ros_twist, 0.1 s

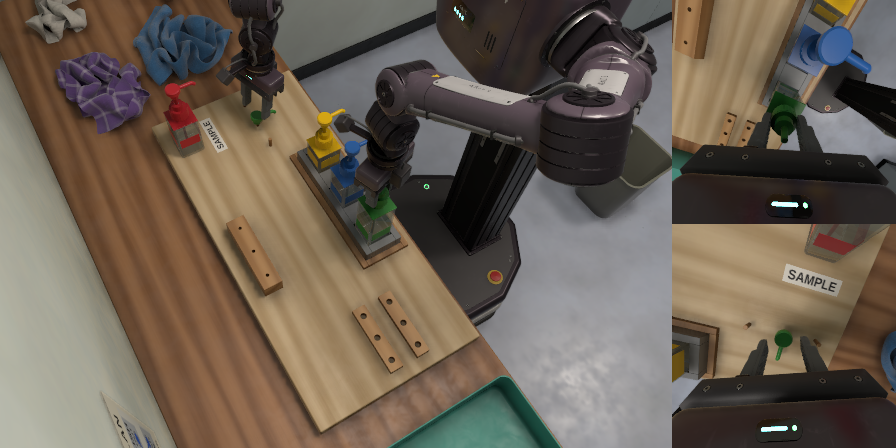R 451 -269 95, 12 0 -99, 35 -94 4, 46. L 376 105 205, 0 -1 -100, -93 -36 0, 36. Base. Camera 770 558 1168, -26 -40 -88, -86 50 3

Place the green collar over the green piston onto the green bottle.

right_twist: {linear: {x: 0.000, y: 0.000, z: 0.000}, angular: {x: 0.00, y: 0.00, z: 0.00}}
right_gripper: {position: 0.046}
left_twist: {linear: {x: 0.003, y: -0.003, z: 0.003}, angular: {x: -0.02, y: 0.00, z: -2.10}}
left_gripper: {position: 0.030}
cmd_vel: {linear: {x: 0.000, y: 0.000}, angular: {z: 0.00}}
